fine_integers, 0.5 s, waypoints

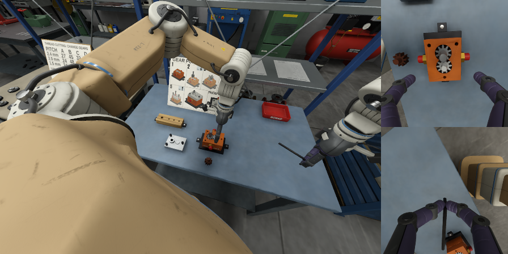R 473 -85 193, -3 -3 -100, -100 5 3, 0, tips 0 -7 146, 0 9 146. L 410 223 122, 0 1 -100, 87 49 1, 96, tips 0 57 146, 0 -56 146. Base. Head 46 51. Camera 71 56 599, 43 45 -78, 72 -69 0
47298,-8494,19301,21374,-22485,-12,0,0,-712,14552,0,857,14552,40984,22333,12167,15832,27120,120,9641,0,5668,14611,0,-5632,14639,0,0,0,8045,8964

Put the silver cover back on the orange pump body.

47264,-8469,19323,21382,-22497,-28,0,0,1876,12957,0,-2754,12143,30021,33133,11534,15740,27240,13,9609,0,5695,14628,0,-5597,14643,0,0,0,8038,8964
